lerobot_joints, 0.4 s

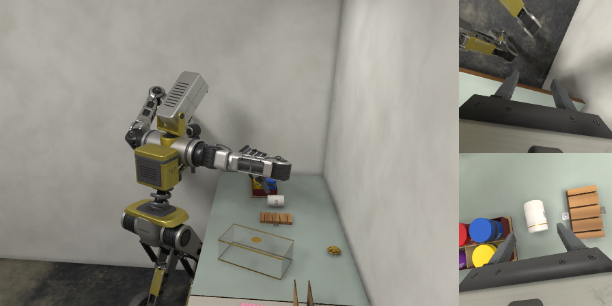R joints 73 81 -83 142 54 -101 119, 323 -362 104, 26 -43 -86, -86 -51 -1, 84. L joints 127 16 -117 129 111 -58 39, 270 40 133, 0 0 -100, 86 51 0, 65. Torso joints 318. Base. Camera -1293 -1074 938, 81 47 -35, 50 -86 2
{"right_j1.pos": 73.3, "right_j2.pos": 81.4, "right_j3.pos": -83.0, "right_j4.pos": 142.3, "right_j5.pos": 54.4, "right_j6.pos": -101.1, "right_j7.pos": 118.7, "right_grip.pos": 76, "left_j1.pos": 126.6, "left_j2.pos": 16.3, "left_j3.pos": -116.9, "left_j4.pos": 129.5, "left_j5.pos": 111.2, "left_j6.pos": -57.9, "left_j7.pos": 39.0, "left_grip.pos": 59, "t1.pos": 318.3, "forward.pos": 0.0, "left.pos": 0.0, "turn_left.pos": 0.0}

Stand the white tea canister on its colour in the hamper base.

{"right_j1.pos": 70.1, "right_j2.pos": 82.6, "right_j3.pos": -85.0, "right_j4.pos": 139.6, "right_j5.pos": 49.9, "right_j6.pos": -96.2, "right_j7.pos": 117.4, "right_grip.pos": 76, "left_j1.pos": 126.6, "left_j2.pos": 16.3, "left_j3.pos": -116.9, "left_j4.pos": 129.5, "left_j5.pos": 111.2, "left_j6.pos": -58.0, "left_j7.pos": 39.0, "left_grip.pos": 59, "t1.pos": 318.3, "forward.pos": 0.0, "left.pos": 0.0, "turn_left.pos": 0.0}
